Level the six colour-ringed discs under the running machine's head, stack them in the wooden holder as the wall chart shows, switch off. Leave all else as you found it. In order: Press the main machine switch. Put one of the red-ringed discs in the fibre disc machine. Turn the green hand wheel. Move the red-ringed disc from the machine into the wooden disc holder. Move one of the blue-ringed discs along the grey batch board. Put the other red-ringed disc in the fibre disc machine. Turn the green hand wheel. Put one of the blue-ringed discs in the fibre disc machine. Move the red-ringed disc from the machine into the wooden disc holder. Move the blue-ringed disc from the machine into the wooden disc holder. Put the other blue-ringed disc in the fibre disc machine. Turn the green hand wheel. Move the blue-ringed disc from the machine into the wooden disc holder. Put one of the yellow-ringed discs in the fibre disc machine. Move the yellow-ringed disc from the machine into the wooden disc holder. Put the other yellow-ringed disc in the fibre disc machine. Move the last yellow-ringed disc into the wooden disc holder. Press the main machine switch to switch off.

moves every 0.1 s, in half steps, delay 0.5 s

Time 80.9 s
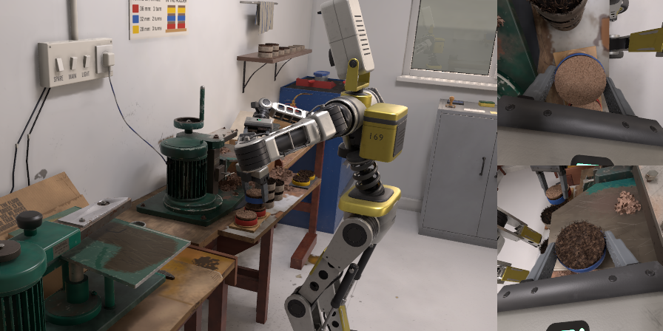C518 R511641758482555418402500522074e592625804 L515671685518597519574500432075e508606603

R500498500497500501500 L500492500
R500498500483500504500 L498454503503490499500
R499498497470500507500 L494416510507478500500
R499498497464500508500 L488400519507472500500
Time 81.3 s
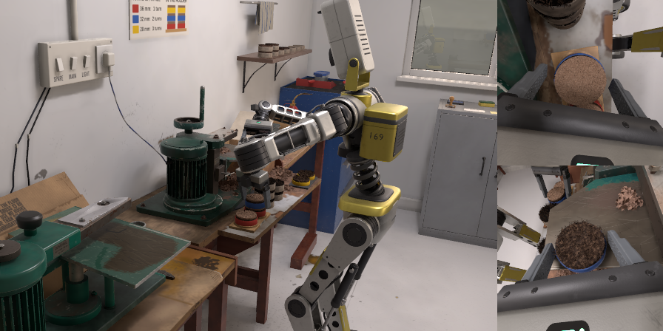C518 R511643758482555418402500522084e592626804 L515673685518597519574500432100e508606603

R499498497464500508500 L485400528506472499460
R498500496464500508500 L480402535507474497500
R498500496464500508500 L478404538508474498500
R499500497464500508500 L475406539507474500500
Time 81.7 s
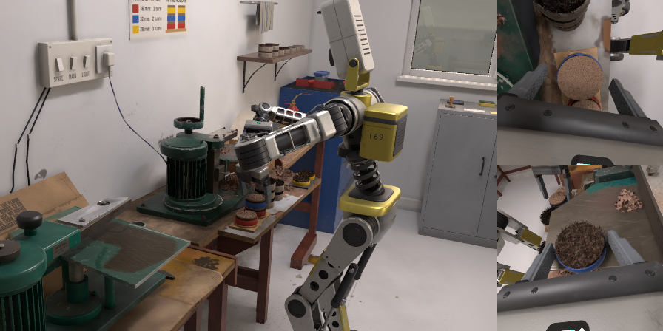C518 R511643758480544412402500522084e593629802 L515663686516596523579502438100e508603601

R499500497466502509500 L474406540506474499500
R487500501478506505500 L473406539507474497500e476466534
R473500504493510500500 L470408540508474498500
R453498510500518500500 L460412544508472498500
